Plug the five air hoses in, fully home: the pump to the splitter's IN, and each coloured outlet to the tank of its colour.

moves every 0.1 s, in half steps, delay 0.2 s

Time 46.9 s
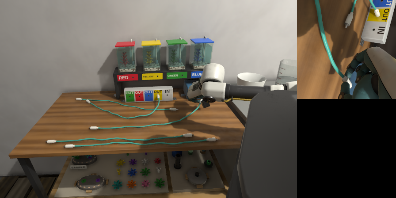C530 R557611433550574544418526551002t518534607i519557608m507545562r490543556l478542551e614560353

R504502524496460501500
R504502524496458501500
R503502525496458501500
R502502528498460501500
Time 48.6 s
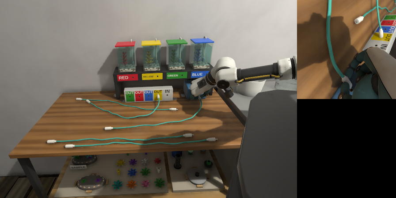C530 R557614448518577561403526496002t518534607i519557608m507545562r490543556l478542551e626543370

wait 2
R498498504
R497500507
R498500511
R496498512
R496494512
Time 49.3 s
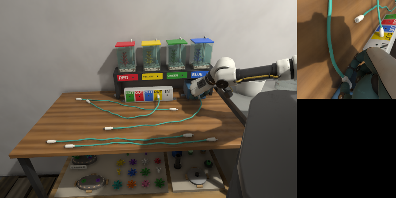C530 R557614449518577561403526497002t518534607i519557608m507545562r490543556l478542551e625544370

R498496508
R501496504
R499496503t501510495i501490494
Rt502512494i502488493
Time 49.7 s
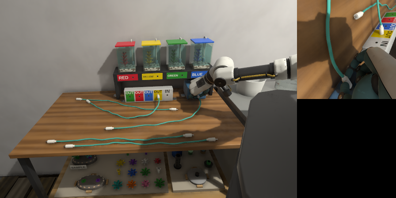C530 R557614451518577561403526496002t518534607i519557608m507545562r490543556l478542551e624544370

Rt502514492i502487491
Rt502516491i503485490
Rt500514492i500487491
Rt501516491i502486490
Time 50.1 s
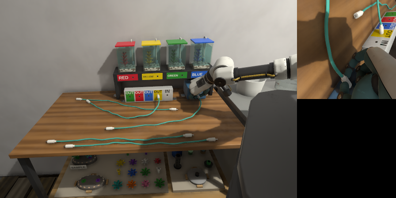C530 R557614451518577561403526496002t519534607i521557608m507545562r490543556l478542551e624544371

Rt501518489i503484489
Rt501513493i502488493r500500499
Rt501514492i503487492
Rt501518489i504484489
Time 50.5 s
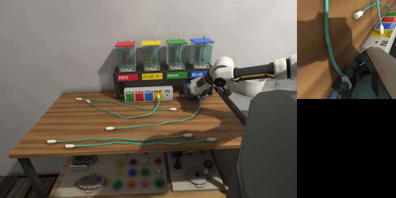C530 R557614451518577561403526496002t519534607i519557608m507545562r490543556l478542551e624544371

Rt502524483i505479484
Rt502526482i505478483
R499496503t502527481i506477482
R499496506
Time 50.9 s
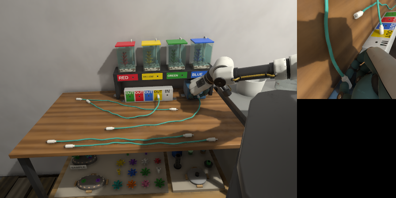C530 R557614451518577561403526496002t520534607i519557608m507545562r490543555l478542550e624544371

R497492507
R499490506
R500490507500494500500
R500492510500488500500
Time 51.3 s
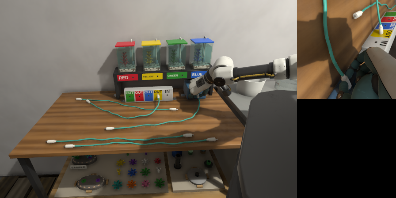C530 R556614451518577561403526496001t521535607i518557608m507545562r490543555l478542550e623544371

R501492512502486499500
R503492515502486499500
R502492513500486500500
R503490515500486500500
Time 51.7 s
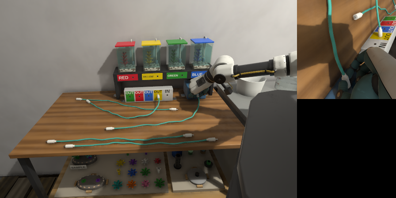C530 R556613452514578561404525490000t523536607i518557608m507545562r490543555l478542550e624542372

R502490518502486499500
R502492518502488499500t496524481
R501492516502492499500t498524482
hold
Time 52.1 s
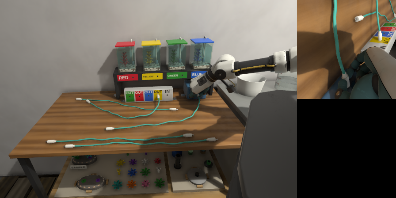C530 R556613453508578562405525480000t525537606i518557608m507545562r490543555l478542550e625539375

hold
hold
hold
R500494507t498518488i504481488
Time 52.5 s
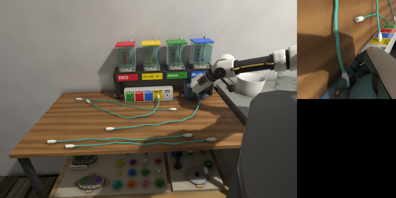C530 R556613453507578562406525479000t526537606i518557608m507545562r490543555l478542550e625539375

R499496503t498507497i501492497
R500496500t500499500i500501500
R499498496t500497500i500503500
R501500487503510501500t500495500i499505500
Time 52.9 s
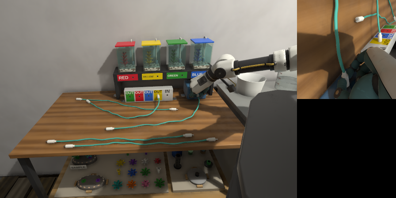C530 R556613453507578562406525479000t526537606i518558608m507545562r490543555l478542550e625539375

R500504476504520499500t496493501i500505499m500499505r500498504l501499504
R500504468507526500500t493495500m500499506r500499503l501499503
R498502470507526500500t494498500i500501500m500500506r500498507l501498506
R499502481507518500500t496500500m500500506r500499504l500499503
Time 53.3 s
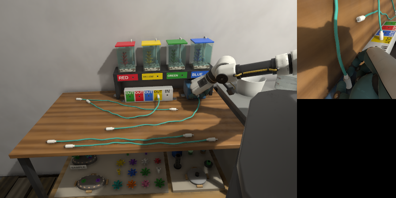C530 R557614450514576563404526490009t523530607i518564607m507544566r490542558l478541553e626542371

R499500491t498501500m499500506
Rt498500500r500500502l500500502
Rr500500502
Rm500500501r500500502
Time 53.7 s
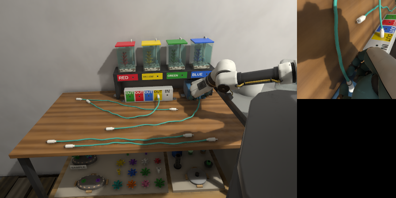C530 R557614448519574564403526498008t519530606i518564608m506544573r490541562l478539556e626545367

Rr500500502l501500502
Rr500500502
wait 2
R495496503498500501500
R494494509t500505500i500495500
hold
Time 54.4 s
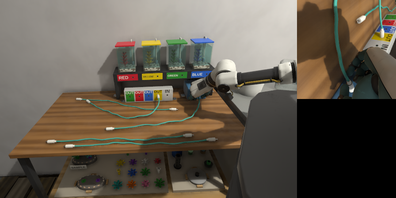C530 R557614448519574564403526498008t518530606i518564608m506543574r490541566l479539559e626545367

Ri501495500
Ri501495500
Rt500497500i501495500
Rt500496500i500495500
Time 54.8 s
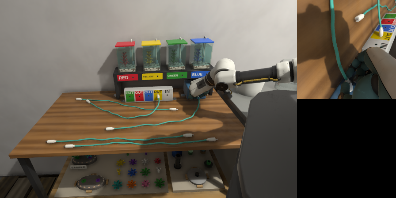C530 R557614449518575564403526498002t518534607i518559608m506543574r490541566l479539559e625545368

Rt500500499i500498499
Rt500505498i500497497m500500498r500500498l500500498
Rt501509496i501494495m500500497r500500497
Rt500507497i501495497m500500497l501500497
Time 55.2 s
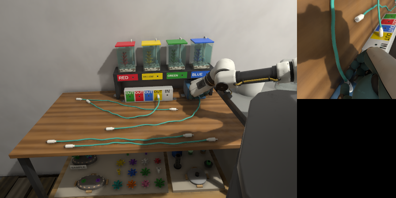C530 R556614449518575564403526498002t518533606i519555608m506543574r490541566l479539559e625545368

Rt500505498i501496498m500500497r500500497
Rm500500497r500500497l501501498
R498498501t500505498i501495498m500500497l500500498
R498498504m500500497r500500497l500500498
R497496507
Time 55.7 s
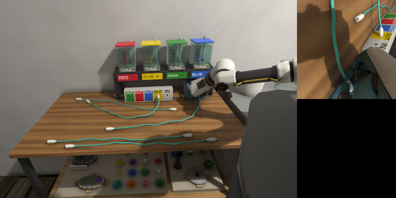C530 R557614449518575564403526498000t518534606i519555607m506544570r490541562l479540556e625545368

R500496510t500507497i501494498m500500497r500501497l500501498
R501494512t500508496i501494497m500500497l500501498
R501494516t500509495i501493497r500501498l500501498
R502494518t500511495i501492497m500501498r500501498
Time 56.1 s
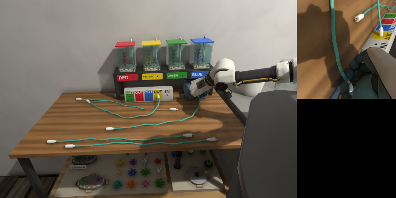C530 R556614449518575563403525498000t518534607i519554607m506544566r490541559l479540554e624545368

R502492520t500512494i501491497l500501499
R503492522i501491497m500501499r499501499l500501499
R503494522r499501499
R502492518
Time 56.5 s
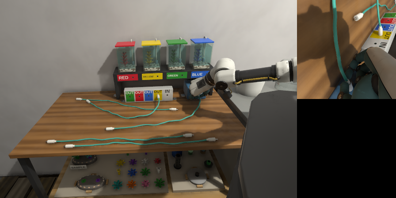C530 R557613450518575563403525498000t519534607i520554605m506544563r490542556l478541552e624545369

R501492516
R501490516
hold
hold
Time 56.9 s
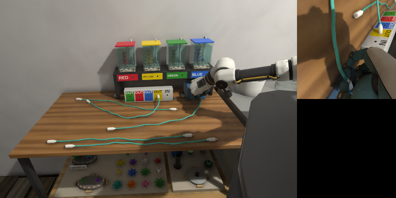C530 R557613451518575563403525498000t520536606i523553606m506545563r490543556l478542551e624544370

R499494503i497492497
R498494489t499506497i497496499m500499502r500499502l500499501
R492484478502506499500t498497499i496505501m500500506r500498506l501499503
R486470473503514501500t499492500i498512501m500499510r501497507l501497506
R476466468504526502500t499490500i497513500m500499509r500499507l501498507
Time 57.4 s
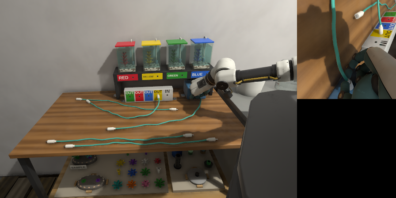C530 R557613450519575564403526498000t518536607i520554607m506544564r490542557l478541551e626544369

R473474472505536504500t499493501i498509501m500500505
R470482477505540504500t500497500i499503500m500500502r500501503
R471488483507542503500r500500502l500500501
R471490486507542503500
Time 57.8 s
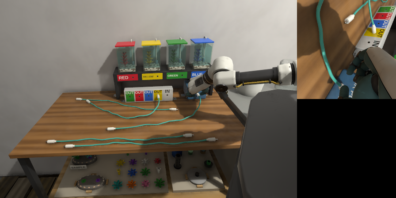C530 R554609445527574562404524514013t517527607i517567608m506543574r490540564l479539558e624548365

R471492486507542503500
R471492486507542503500
R469494487507540503500
R469496487507540503500
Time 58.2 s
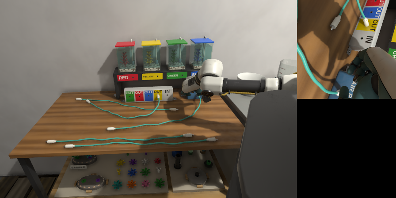C530 R549607442542572555411520542014t517527606i517567608m506543574r490540566l478539559e612559358

R469496487507540503500
R470496489507540503500
R470498489508542504500
R470500489507542503500
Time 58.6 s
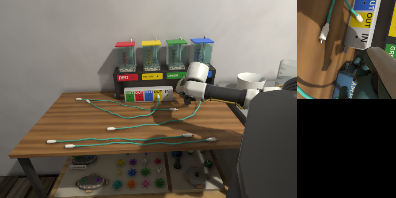C530 R544606439555571544426516566014t517527606i517567608m506543574r490540566l478539559e596566352

R470500489507542503500
R472500490505540504500
R473502489506540505500
R473504489508540504500
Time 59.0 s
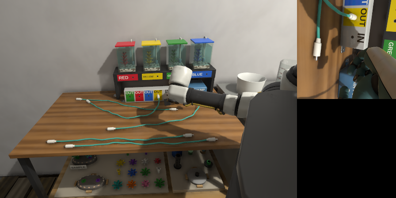C530 R539607437564571529448511585014t517527606i517567608m506543574r490540566l478539559e580567350

R472504490507540503500
R472506490507540503500
R472506490505542504500
R473510489505542504500
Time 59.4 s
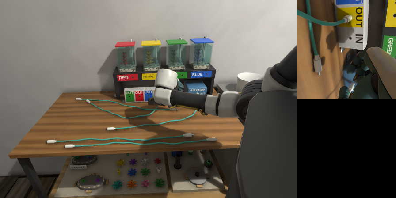C530 R533608435568572514473506596014t517527606i517567608m506543574r490540566l478539559e566565351

R474514491505540504500
R480522492507532503500
R485524493504522502500
R491516494
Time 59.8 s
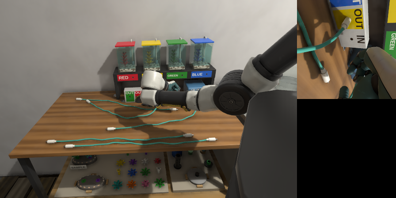C530 R527611432568574496505502600014t517527606i517567608m506543574r490540566l478539559e549556356

hold
R501498497
hold
hold
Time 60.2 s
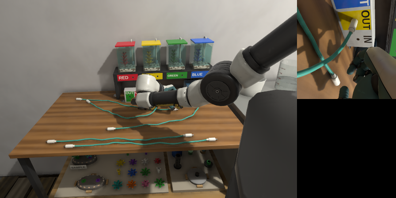C530 R525615431567574492511501599014t517527606i517567608m506543574r490540566l478539559e545553357

hold
hold
R502494499
hold
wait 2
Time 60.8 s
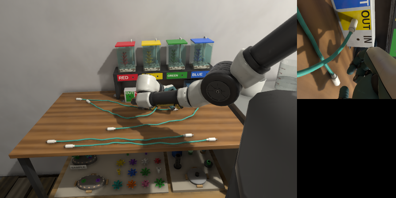C530 R526614432567574492511501599014t517527606i517567608m506543574r490540566l478539559e545554357

R499510496503504501500
R500524493503506501500
R498528494
R501522497500502500500
R502514499
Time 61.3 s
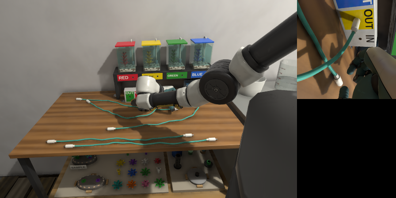C530 R525617431566574491513500599014t517527606i517567608m506543574r490540566l478539559e544552358

R503508498
R502502496
R502502496
hold
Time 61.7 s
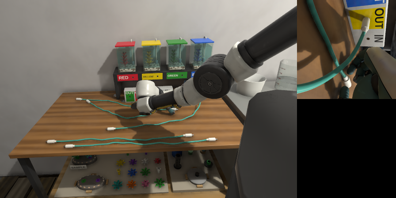C530 R525621431566574491514500599014t517527606i517567607m506543574r490540566l478539559e541549359

Rt501505501i501495501
R502502496500500500500
Rt501504500
Rt501502500i501494500
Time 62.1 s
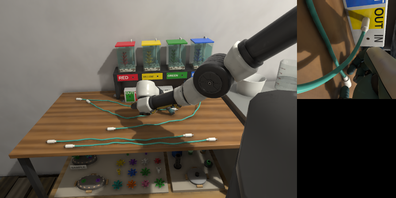C530 R525620432566575491514499599010t517530607i517565608m506543574r490540566l478539559e540549359

hold
Rt500502500i500494500
Rt500502500i500495500
Rt501503500i501495500
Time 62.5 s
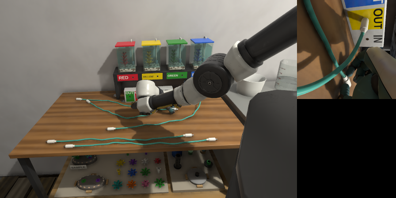C530 R525620432566575491514499599006t517532606i518562608m506543574r490540566l478539559e540549359

Ri501494500
Rt501503500
Rt500499499i500498499
Rt500502498i500497498m500500499r500500498l501500499
Rt501504497i501495496m500500497r500500497l501500497
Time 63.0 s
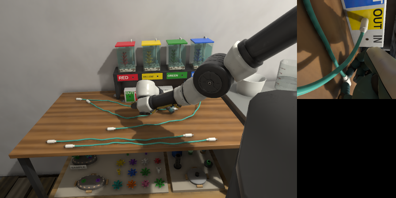C530 R525620432566575491514499599002t517534607i518559609m506543574r490540566l478539559e540549359

Rt501505498
Rt501505498i501494498m500500497r500500497
R501494494m500500497r500500497l501501497
R501486494m500500497
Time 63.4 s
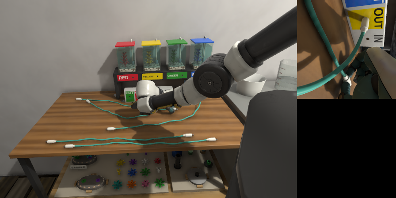C530 R525621432566575491514499599002t517534605i518559607m506543571r490540563l479539557e540549359

R501478494i501494497m500500497r500500497
R502472496t500503499i501496498m500500497r500501497l500500498
R502472496t500502500i501497499m500500497l500501498
R503474498m500501498
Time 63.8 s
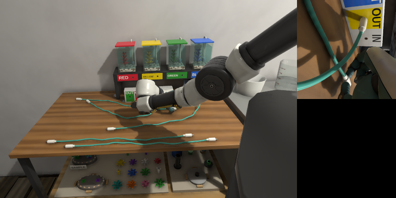C530 R525618431566574491514500599002t518534606i518558608m506544568r490540560l479540554e543552358

R501480497t500502499i500497499m500501500r500501500l500501500
Rl500500501
hold
hold
